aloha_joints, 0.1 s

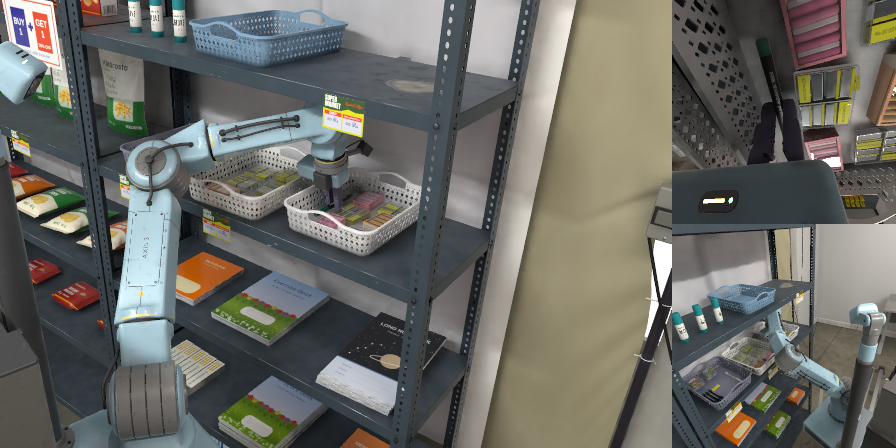R joints 118 -48 76 87 23 113 97, 551 101 27, 26 6 -96, 21 -98 -1, 9. Torso joints 389. Base. Camera -257 -761 574, 61 65 -45, 74 -67 5
[2.055, -0.843, 1.322, 1.525, 0.393, 1.965, 1.695, 0.13, 0.389, 0.000, 0.000, 0.000]

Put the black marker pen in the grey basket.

[2.114, -0.767, 1.385, 1.472, 0.391, 2.040, 1.693, 0.00, 0.389, 0.000, 0.000, 0.000]
